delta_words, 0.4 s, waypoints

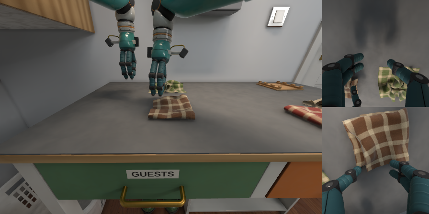R -4 112 383, -5 98 -19, -21 -19 -96, 59, tips 0 -38 146, 12 38 147, -12 38 147. L -125 77 499, 0 100 1, 6 -1 100, 49, tips 0 34 145, 12 -32 147, -12 -33 146. Base. Head 0 25. Camera 345, 0 42 91, 100 0 0

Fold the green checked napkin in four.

R right 34 up 27 away 24 tipaway 8 ccw 7 tipright 1 close 13t500506500i500496500m500496500 L right 0 open 1t500500500i500500500m500500500
